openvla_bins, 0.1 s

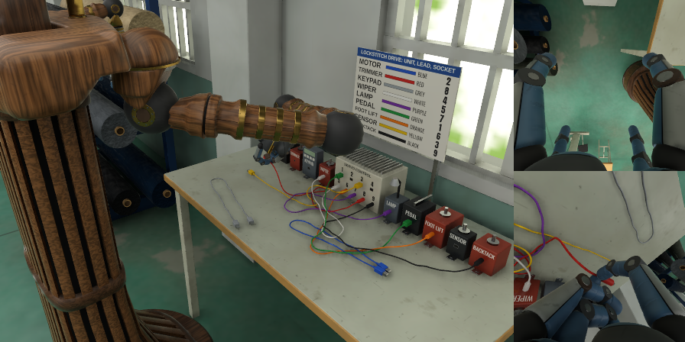R 46 -32 1636, -18 63 76, -41 -75 52, 0, tips 0 33 125, 9 -2 163, -1 -29 69, -9 -1 163. L -573 -405 1880, 2 89 45, 99 4 -13, 195, tips 0 110 179, 110 0 179, 0 -110 179, -110 0 179. Base. Camera 1640, -2 -89 -45

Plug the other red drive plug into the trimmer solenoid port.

129 126 132 127 145 136 0 128 128 128 128 128 128 128 128 128 128 128 128 128 128 128 128 128 128 255 128 128 128 128 128 128 128 128 128 128 128 128 128 128 128
